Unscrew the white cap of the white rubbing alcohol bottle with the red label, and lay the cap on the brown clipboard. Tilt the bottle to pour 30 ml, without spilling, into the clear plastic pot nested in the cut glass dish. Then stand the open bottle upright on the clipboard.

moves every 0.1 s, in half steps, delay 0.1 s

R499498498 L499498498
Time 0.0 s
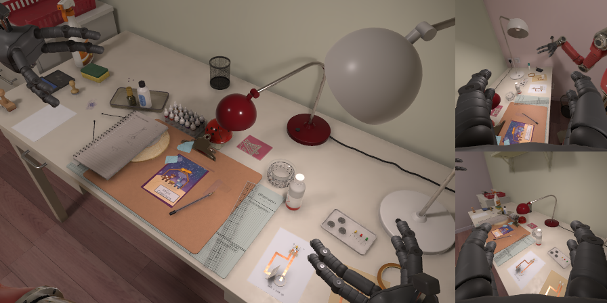C547 R554629320478516596598499522126t518426647i518574647m482574647r482426647e512672234 L429595393593517467464518409126t518574647i518426647m482426647r482574647e343650373

R500504504501498502500t500501500i500499500m500499500r500501500 Lt500499500i500501500m500501500r500499500
R502514515504496502500t500505502i500492503m500492503r500508503 Lt500494502i500509503m500509503r500491503
R506530534505494504500t500501500i500499500m500499500r500501500 Lt500498500i500502500m500502500r500498500
R511548549507490508500t500504499i500497499m500497499r500503499 Lt500496500i500504500m500504500r500496500
R515562563509484511500t500502499 Lt500498499
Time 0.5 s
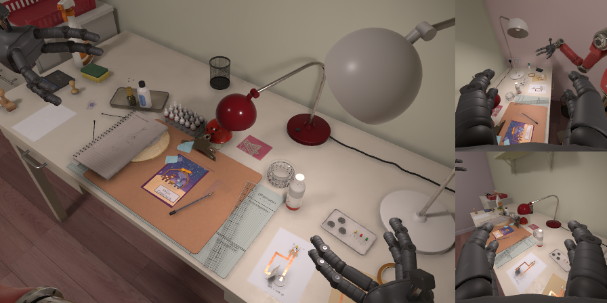C547 R555633325475513596597501525125t518429647i518570648m482570648r482430648e512673236 L429595393593517467464518409124t518570647i518431648m482431648r482569648e343650373

R518572573509480511500t500504499i500497499m500497499r500503499 Lt500497499i500503499m500503499r500497499
R520576579508480509500t500504500i500496500m500496500r500504500 Lt500497499i500503499m500503499r500497499
R522580583506480506500t500504500i500495500m500495500r500505500 Lt500496500i500504500m500504500r500496500
R522578580503482501500t500504500i500495500m500495500r500505500 Lt500496500i500504500m500504500r500496500
R523578577501482497500t500503500i500495500m500495500r500505500 Lt500496500i500505500m500505500r500495500
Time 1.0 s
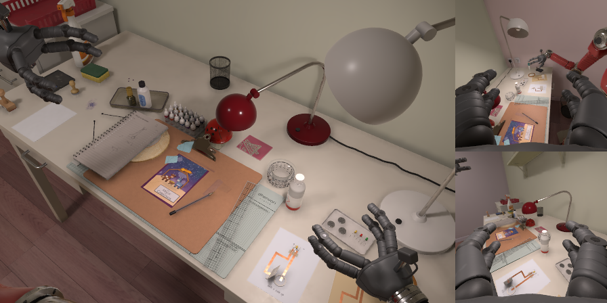C547 R560655347455504589589506544112t518436647i518564647m482564647r482436647e518676254 L429595393593517467464518408113t518565647i518436647m482436647r482564647e343650373

R523576577499484494500i500495500m500495500r500505500
R521580581495484491500t500503500i500495500m500495500r500505500 Lt500497500i500504500m500504500r500496500
R517578579493484488500t500505500i500495500m500495500r500505500 Lt500497500i500504500m500504500r500496500
R512580579493484488500t500504500i500495500m500495500r500505500 Lt500497500i500504500m500504500r500496500
R507576570495488491500t500505500i500495500m500495500r500505500 Lt500494500i500505500m500505500r500495500
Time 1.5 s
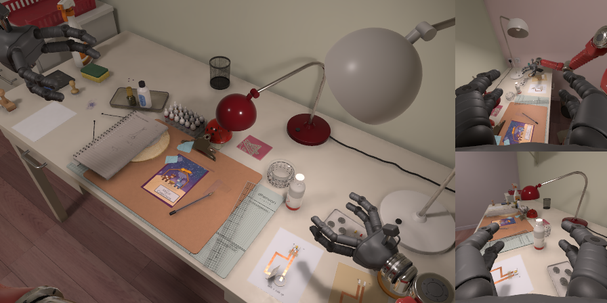C547 R564676367442509581582501558100t518441647i518557647m482557647r482443647e529669275 L429595393593517467464518408101t518559646i518442647m482442647r482558647e343650373

R498570562497492495500t500503500i500495500m500495500r500505500 Lt500497500i500505500m500505500r500495500
R492554545t500505500i500495500m500495500r500505500 Lt500494500i500505500m500505500r500495500
R490538530t500503500i500495500m500495500r500505500 Lt500498500i500505500m500505500r500495500
R494520513497500499500t500503500 Lt500497500i500505500m500505500r500495500
Rt500503500 Lt500498500
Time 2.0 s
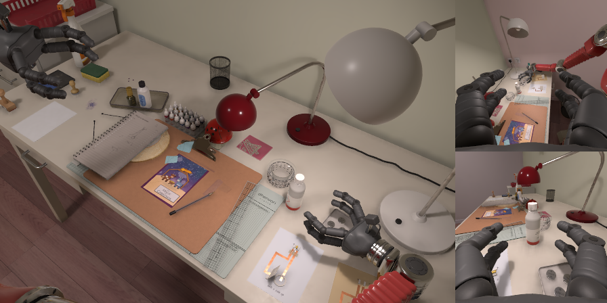C547 R563688378439512579579500561088t518446647i518550647m482550647r482450647e531665287 L429595393593517467464518408090t518554646i518448647m482448647r482552647e343650373

Rt500504500 Lt500497500i500502500m500502500r500498500
R499496498t500501500i500497500m500497500r500503500 Lt500496500
Rt500505500i500490500m500490500r500510500 Li500507500m500507500r500493500
Rt500499500i500499500m500499500r500501500 Lt500499500i500501500m500501500r500499500
Rt500501500i500502500m500502500r500498500 Lt500498500i500503500m500503500r500497500
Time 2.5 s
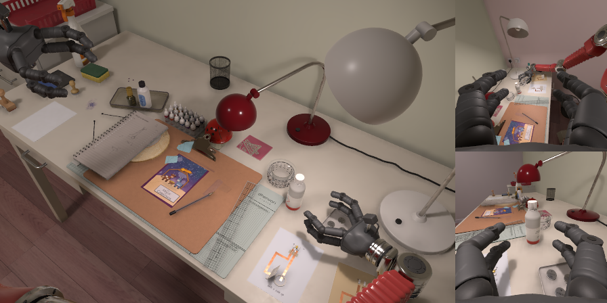C547 R563689378439512579579500561078t518451647i518544647m482544647r482456647e531664288 L429595393593517467464518409080t518549646i518453647m482453647r482547647e343650373

R499494498 L501494497t500499500i500497500m500497500r500503500
hold
Lt500501500
R501498497i500501500m500501500r500499500 L498498497
hold
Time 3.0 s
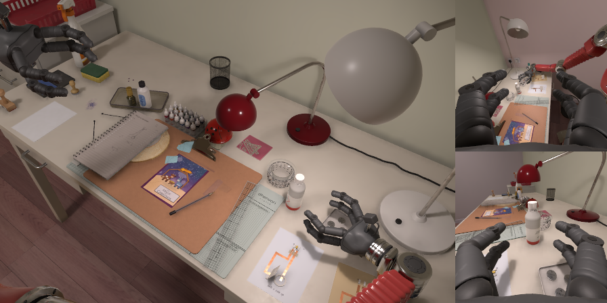C547 R563689378439512579579500561082t518451647i518548647m482548647r482452647e531664287 L429595393593517467464518409082t518549646i518452647m482452647r482548647e343650373

R499498498t500503500i500498500m500498500r500502500
R494504506t500504500i500495500m500495500r500505500
R489510516t500509500i500487500m500487500r500513500
R480518528t500502500i500498500m500498500r500502500
R473522537t500502500i500498500m500498500r500502500
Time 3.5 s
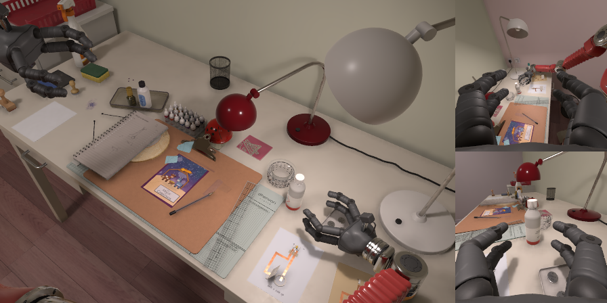C547 R561690380439512579579500561069t518457647i518541647m482541647r482459647e531665289 L429595393593517467464518409082t518549646i518451647m482451647r482549647e343650373

R467526546i500499500m500499500r500501500
R464520549t500506500i500490499m500490499r500510499
R463514548t500501500i500499500m500499500r500501500
R469506542t500504500i500497500m500497500r500503500
R477500528t500505500i500499500m500499500r500501500
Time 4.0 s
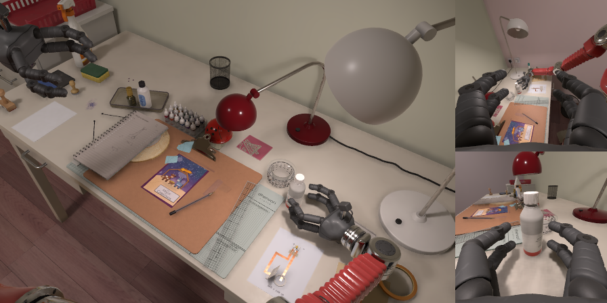C547 R552696393439512578579500561063t518459647i518538647m482538647r482462647e526665298 L429595393593517467464518408082t518549646i518451647m482451647r482549647e343650373

R485498518t500505500i500497500m500497500r500503500
R492496507i500495500m500495500r500505500
R498496501t500507499i500488499m500488499r500512499
Rt500501500i500499500m500499500r500501500
Rt500501500i500499500m500499500r500501500
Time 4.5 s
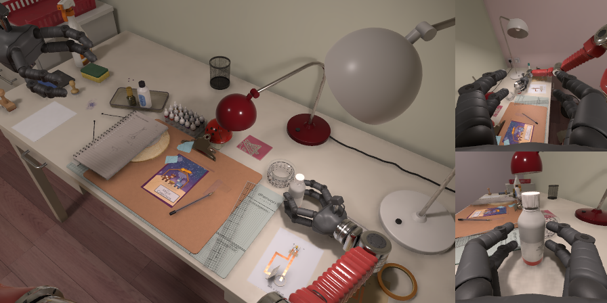C547 R550696395439512579579500561046t518467646i518529646m482529646r482471646e525666299 L429595393593517467464518409082t518549646i518451647m482451647r482549647e343650373

Rt500502500i500500501m500500501r500500501
Rt500505500i500495500m500496500r500504500
Ri500495500m500495500r500505500
Rt500505500i500495500m500495500r500505500
Rt500505500i500495500m500495500r500505500
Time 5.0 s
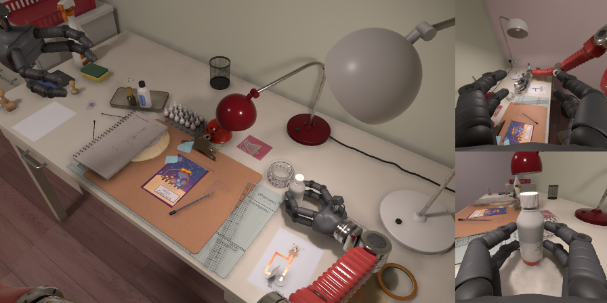C547 R550696395439512579579500561042t518471646i518528647m482528647r482472647e525666299 L429595393593517467464518409082t518549646i518451647m482451647r482549647e343650373

Ri500500499m500499500r500500499
Rt500505498i500490497m500491497r500510497
Rt500515495i500475491m500475491r500524491
Rt500525490i500462483m500463483r500537484
Rt500526489i500461482m500461482r500539482
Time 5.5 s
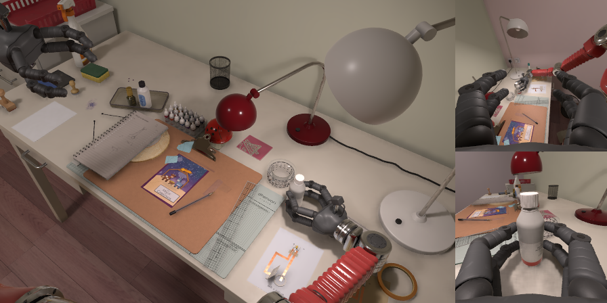C547 R550696395439512579579500561036t518474646i518526646m482526646r482473646e525666299 L429595393593517467464518409082t518549646i518451647m482451647r482549647e343650373

Rm500463482
Rr500538483
hold
Rt500525490m500462482
R499494498 L502498499t500497500i500502500m500502500r500498500
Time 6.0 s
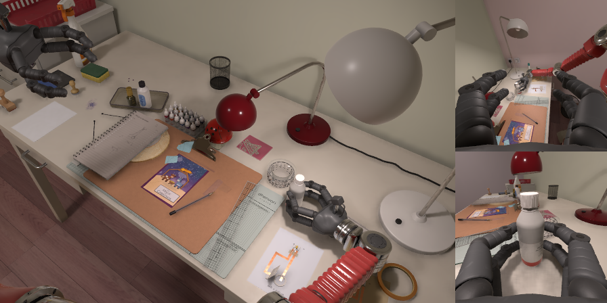C547 R550696395439512579579500561035t518475645i518525646m482525646r482474646e525666299 L429595393593517467464518409082t518549646i518451647m482451647r482549647e343650373

R497484499 L510506501501502506500t500495500i500505500m500505500r500495500
R493470500 L519518505503502512500t500490500i500512500m500512500r500488500
R481454500499500498500 L535536512505504520500t500498500i500502500m500502500r500498500
R462444499497498495500 L545554517507506526500t500497500i500502500m500502500r500498500
R437444500491494489500 L553568526507508531500t500497500i500505500m500505500r500495500
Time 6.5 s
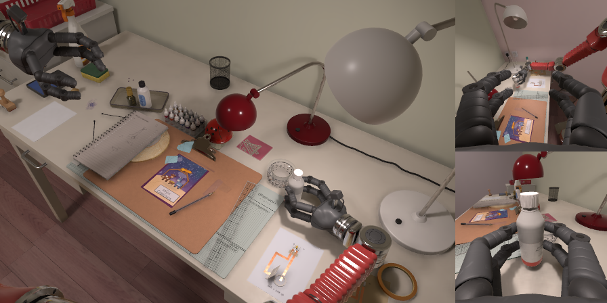C547 R546688395439515578579500561035t518475646i518525646m482525646r482474646e522670294 L435603395589529464459515410069t518543646i518458647m482458647r482542647e346646376

R416450499484490484500 L556580532509508534500t500498500i500503500m500503500r500497500
R402462500480490482500 L557586533507506535500i500501500m500501500r500499500
R399472502481488481500 L555586533509506534500t500494500i500508499m500508499r500492499
R396480502481488481500 L553586534509506534500t500498500i500502500m500502500r500498500
R394486503481488481500 L553590534510506536500t500495500i500505500m500505500r500495500
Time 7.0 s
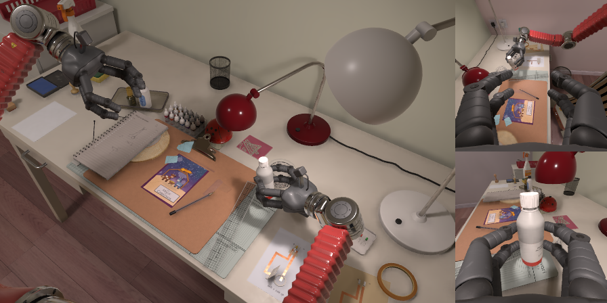C547 R522681396437537568573498568035t518475646i518525646m482525646r482474646e518675286 L450626404573557461449507414057t518537647i518465646m482465646r482535646e357637380

R396492502483490483500 L551590527510504536500i500503500m500503500r500497500
R394492503483488483500 L553594522510506536500t500492499i500512498m500512498r500488498
R396494502481488481500 L552594517509506534500t500499500i500501500m500501500r500499500e574476495
R403496502481490481500 L551590511509504530500t500497500i500502500m500502500r500498500
R414498500484492484500 L544582499508502521500t500496501i500501501m500501501r500499501
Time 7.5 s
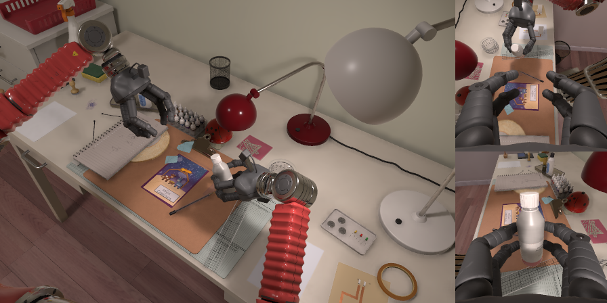C547 R496681396440558554566498575035t518475646i518525646m482525646r482474646e516676289 L462652410550578462444496417048t518533646i518469646m482469646r482530646e374630380

R428496501486492488500 L535568493505502513500i500504500m500504500r500496500
R451498499489494490500 L524548490t500495500i500504500m500504500r500496500
R468496501494496494500 L519528489t500496499i500505499m500505499r500495499
R485498498 L509510492t500490497i500513497m500513497r500487497
L502500496t500498500i500501500m500501500r500499500
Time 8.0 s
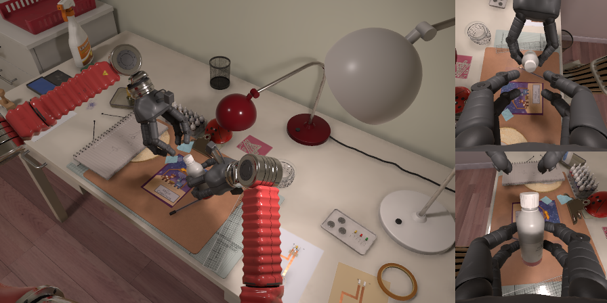C547 R484681397442567547563500578035t518475646i518525646m482525646r482474646e515675294 L468663408545582463443495418036t518526646i518474646m482474646r482526646e380631378

R499496498 Lt500498500i500502500m500502500r500498500
Lt500503502i500495502m500495502r500505502
L499498498t500501501i500498501m500498501r500502501
L501506495
L507514491t500499500i500501500m500501500r500499500
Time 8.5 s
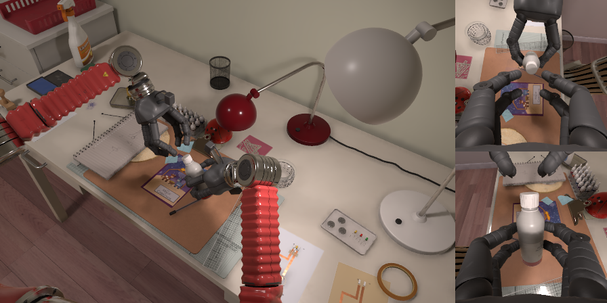C547 R484681397442567547563500578035t518475646i518525646m482525646r482474646e515675294 L469664408545582464443495418032t518524647i518476646m482476646r482524646e380631378

L512522486i500501500m500501500
L514524485t500498500
L513522487t500496499i500505499m500505499r500495499
L508514490t500499500i500501500m500501500r500499500
L506506494
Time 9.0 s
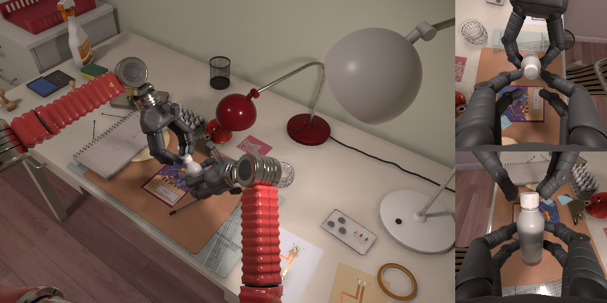C547 R484681397442567547563500578035t518475646i518525646m482525646r482474646e515675294 L472670406545582464443495418026t518521646i518479646m482479646r482521646e382634376

Lr500502501
hold
R499496498499500498500 L499496498t500498500i500501500m500501500r500499500
Lt500495500i500504500m500504500r500495500
Lt500495500
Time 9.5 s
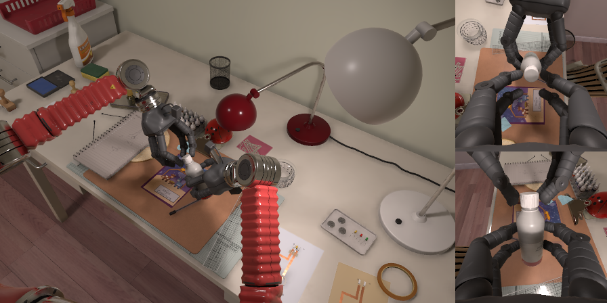C547 R484681397442567547563500578035t518475646i518525646m482525646r482474646e515675294 L472671405545582464443495418025t518520647i518479646m482479646r482521647e382634376

Lt500495500i500504500m500504500r500495500
Lt500499500i500501500m500504500r500495500
Li500499500m500504500r500495500
Lt500500499m500504500r500495500
Lm500504500r500495500
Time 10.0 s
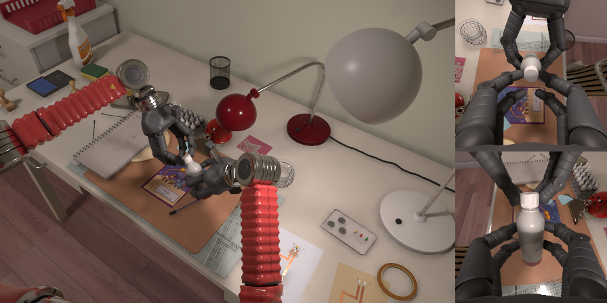C547 R484681397442567547563500578035t518475646i518525646m482525646r482474646e515675294 L472671405545582464443495418022t518518647i518480647m482485646r482514647e382635376

Lm500504501r500495500
Lm500504500r500495500
Lm500505500r500495500
R501498497 Lm500506500r500495500
Lr500496500
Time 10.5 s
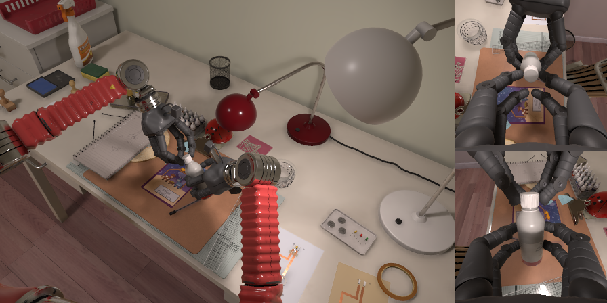C547 R484681397442567547563500578035t518475646i518525646m482525646r482474646e515675294 L472671405545582464443495418023t518518646i518480647m482490647r482508647e382635376

Lr500499500
Lt500490496i500516494m500514492r500485492
L499496498t500480491i500529486m500527482r500472482
Lt500474487i500537480m500534475r500464474
Li500535481
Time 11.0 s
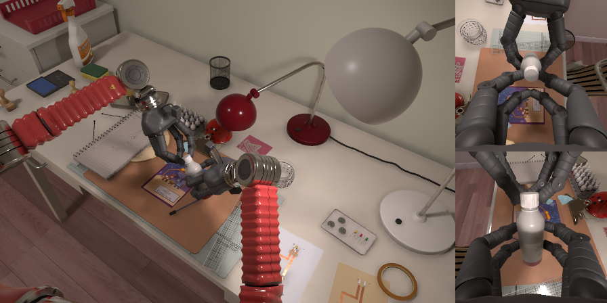C547 R484681396442567547563500578035t518475646i518525646m482525646r482474646e515675294 L472671405545582464443495418017t518516646i518483645m482495645r482505646e382635376

Lm500533477
hold
hold
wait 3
L499494498
hold
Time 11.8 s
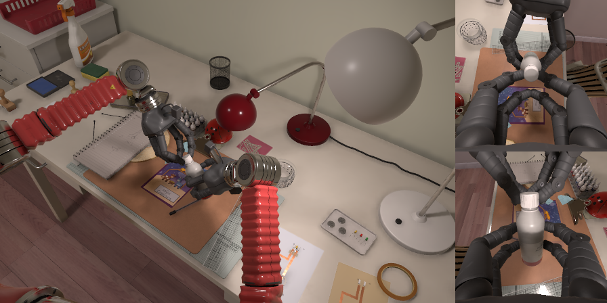C547 R484681396442567547563500578035t518475646i518525646m482525646r482474646e515675294 L472671405545582464443495418017t518516646i518483645m482495645r482504646e382635376

hold
L497494499497498499500
L497494499495492503500
L496494498490486506500
L497494495489480509500
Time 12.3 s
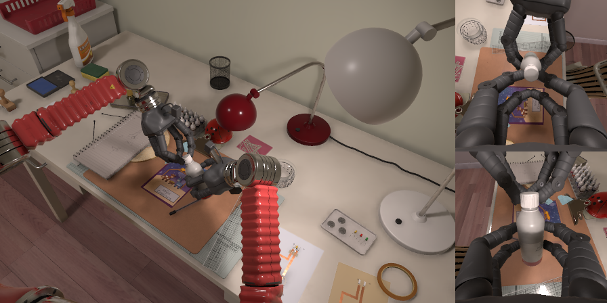C547 R484681397442567547563500578035t518475646i518525646m482525646r482474646e515675294 L472671405545582463446492416016t518516646i518484645m482495645r482504646e382635376

L497494495487476510500
L497494495487476510500t500478489i500531484m500530480r500469479
L497494495486476511500t500484493i500522491m500522488r500477487
L497494495486474511500
L497494495486474511500t501489496i500515495m500515493r500484492
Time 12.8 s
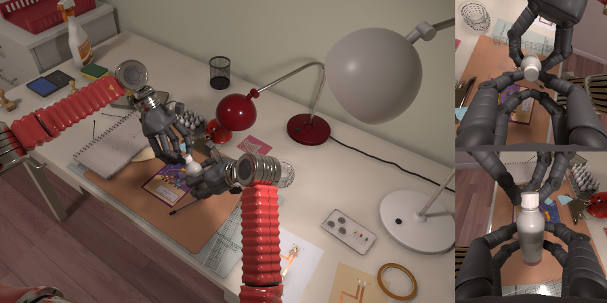C547 R484681397442567547563500578035t518475646i518526646m482525646r482474646e515675294 L471670404545581463466477409017t518516646i518483646m482495645r482504646e381636376

R499498498 L497494495486472511500
L499492494484472512500e501508495
L499494494484472512500r500483491
L499494494486474511500t500487495i500517493m500517491r500481490
L498494497491484508500t500484493i500521491m500521488r500478487
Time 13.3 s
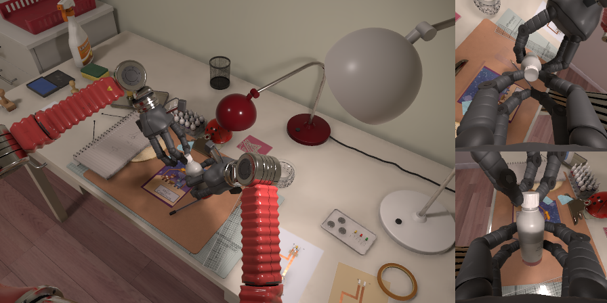C547 R484681397442567547563500578035t518475646i518526646m482525646r482474646e515675294 L471670403545581463489464407018t519517646i518483646m482494646r482505646e381637375

L499494498t500481491i500525488m500524485r500475484
Lt500479490i500528486m500528483r500471482
L499496498t500477489i500531484m500530480r500468479
L499496498498496501500t500478489i500529485m500529481r500470480
L500494496491480508500t500476487i500533482m500532478r500467477
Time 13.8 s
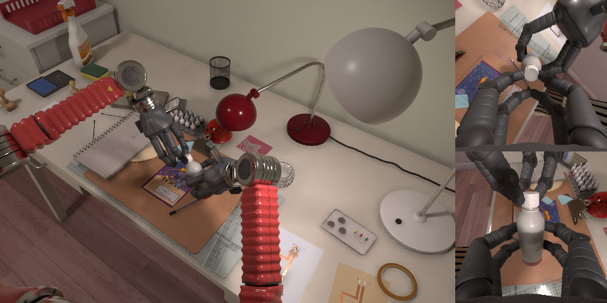C547 R484681397442567547563500578035t519475645i518526646m482525646r482474646e515675294 L471670403545581463497460408017t518516646i518483646m482495645r482504646e381637375

L500492493480460517500t500475487i500534481m500533477r500466476
L501488490465438528500
L503486489456422536500
L507486489451412539500e509508492
L508486490450408542500e514508492
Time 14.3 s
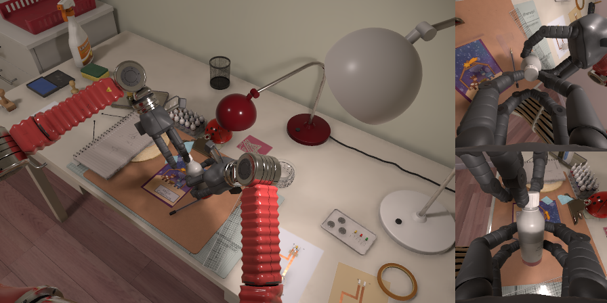C547 R484681397442567547563500578035t519475645i518526646m482525646r482474646e515675294 L471668401545581463540445427016t518515646i518483646m482495645r482504646e381638375

Rr500537484 L510484494450410542500e514502492
L511486496452410540500e516498495
L512486500452410540500e517496494
L511488503452410540500e520494495
L513490506452410540500e520492495
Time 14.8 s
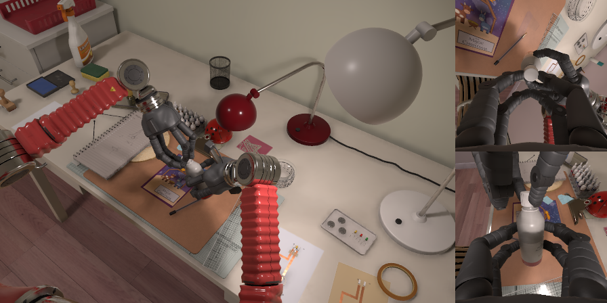C547 R483681397443567546563500578035t519475646i518526646m482525646r482474646e515675294 L475666399545581463589458516016t518515646i518483646m482495645r482504646e386638373

L512492509452410540500e521490497
L509492511452412540500e521488497
L508494514450410542500e521486497
L507496515450410542500e521486497
L504500514450410542500
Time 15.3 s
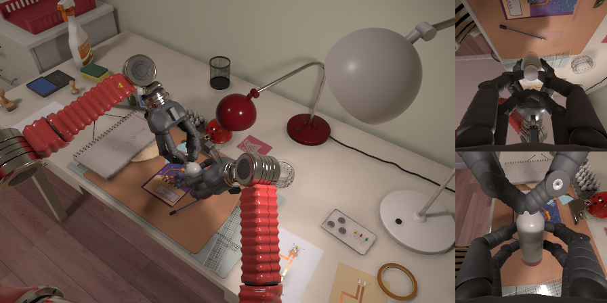C547 R483681397442567546563500578035t519474646i518525646m482525646r482474646e515675294 L478665401545581463560503580016t518515646i518483646m482495645r482504646e390636372

L500500516450410542500
L498502515451410543500
L495502515451410543500
L493504511449408543500
L490506511450410542500
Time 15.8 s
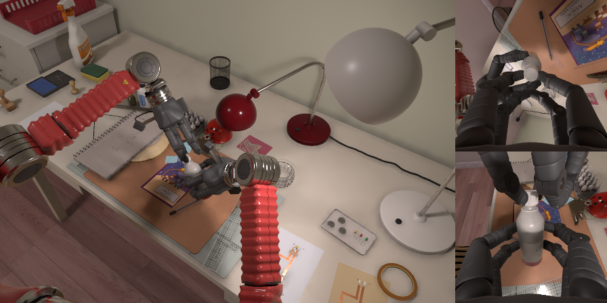C547 R483681396442567546562500578035t518474646i518525646m482525646r482474646e515675294 L479666406545581464471552580016t518515646i518483646m482495645r482504646e394633371

L486504508450410542500
L485504507449410543500
L483502503451416539500
L485498502464438529500
L489494502480462517500
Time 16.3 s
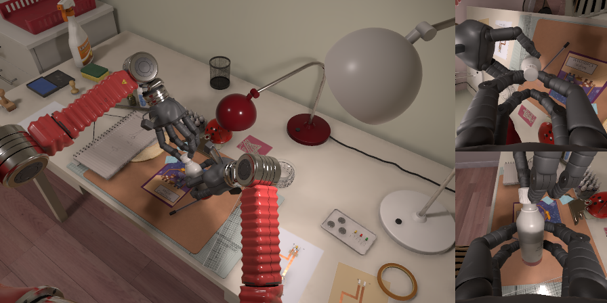C547 R484681396442567547563500578035t518474646i518525646m482525646r482474646e515675294 L476668408545581463417553516016t518515646i518483646m482495645r482504646e394634371

L494494501492484507500
Lt500481491i499527487m500526484r500473483
Lt500488495i499518493m500518491r500481490
Lt500490496i499515494m500515492r500484492
Li499516494
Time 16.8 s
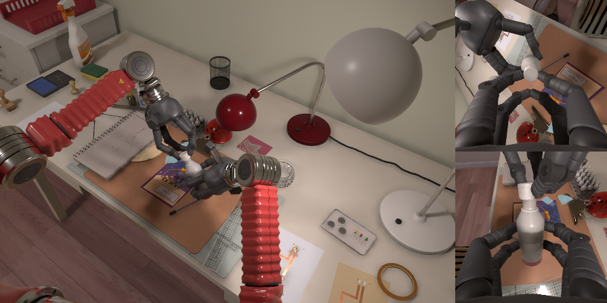C547 R484681396442567547563500578035t518474646i518525646m482525646r482474646e515675294 L475668409545581463412547497017t518516646i518483646m482494645r482504646e393634371

Li499516494
hold
L500498496
hold
hold
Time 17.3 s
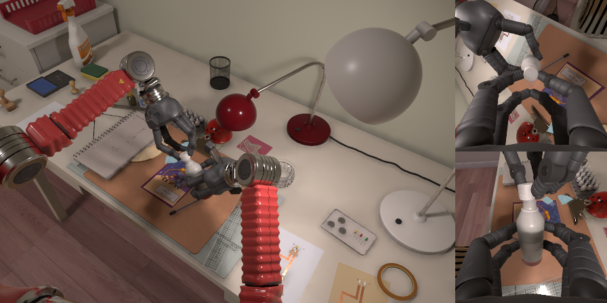C547 R484681397442567547563500578035t518474646i518525646m482525646r482474646e515675294 L475668408545581463412548497017t518516646i518482646m482494646r482504646e393635371

hold
L495488503
L488480507
L474472515501502502500
R502496499 L462474523505502504500
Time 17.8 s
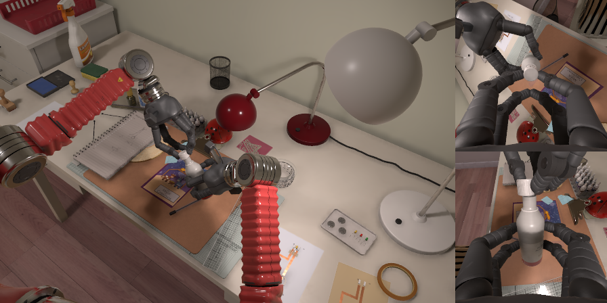C547 R484681397442567547563500578035t518474646i518525646m482525646r482474646e515675294 L473666409545581463412547497017t518516646i518483646m482494646r482504646e392633372

R512496500502502499500 L450490530514506508500i499516494
R526496501503506493500 L443510530522512513500i499516494
R548498502505512490500 L444524527524514516500i499516494
R567498502508516486500 L451530523524514516500i499516494
R586502504508520481500 L451536523525514515500i499516494
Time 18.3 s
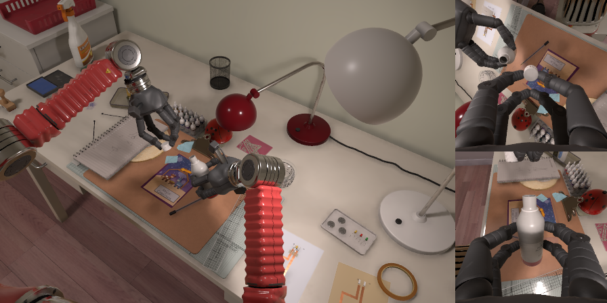C547 R489681397447568550566496575035t518474646i518525646m482525646r482474646e517674293 L461666416536589471409540509017t518516646i518483646m482494646r482504646e386633375

R597502507510522478500 L451540520526514517500i499516494
R600502508510522478500e516494476 L453544519526514517500i498516494
R605504507512524477500 L456548517526514517500i498516494
R605508507512524477500 L460552515525514515500i498516494
R601510509512524477500 L465552512525514515500i498516494
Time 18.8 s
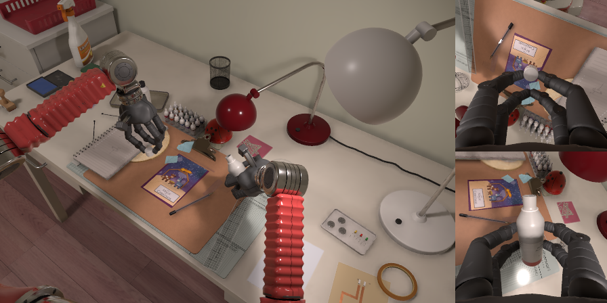C547 R515683400471571564576477560035t518474646i518525646m482525646r482474646e522672287 L449678423520598490406522528017t518516646i518483646m482494646r482504646e377639376

R603510508512526477500 L467558511526514517500i498516494
R603514508512526477500 L472560508524514516500i498516494
R598514509512526477500 L474564504519510512500i498516494
R594514509512526477500 L481564504511506507500i498516494
R581514507510524478500 L487556501507502503500i498516494
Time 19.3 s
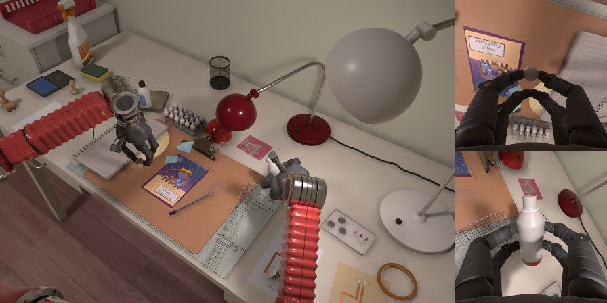C547 R542686403500567574581456540035t518474646i518525646m482525646r482474646e524672283 L440693426507599508409502541017t518516646i518483646m482494646r482504646e370646374

R566514505509520480500 L494540501i498516494
R546510503508516486500 L498526497i498516494
R529506501505510490500 L499516498t500492497i499512496m500512495r500487494
Lt500497499i500504499m500504498r500496498
R503498498501502497500 Lt500501500i500499500m500499500r500501500
